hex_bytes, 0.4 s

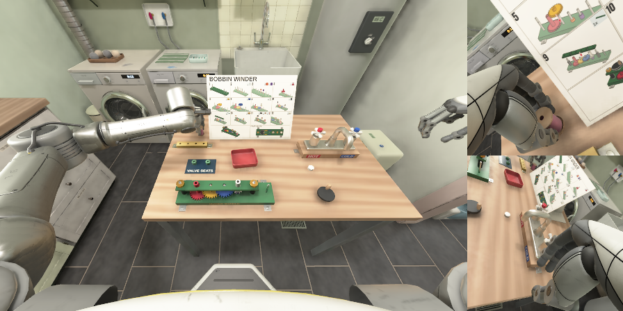R 614 311 359, 0 100 0, -82 0 57, 29, tips 15 28 134, 25 73 135, 7 73 135, -11 43 71. L -160 468 583, 0 100 0, 0 0 -100, 21, tips 15 -29 134, 26 -66 136, 7 -67 136, -11 -43 71. Base. Head 0 48. Camera 514, 0 75 67, 100 0 0

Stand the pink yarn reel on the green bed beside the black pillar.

800800800800800800B85800800800800800800800800800800800800948979480807801B0EF2D7FF7DF7F17FF81F7F38018197E78008017CA800800800800800
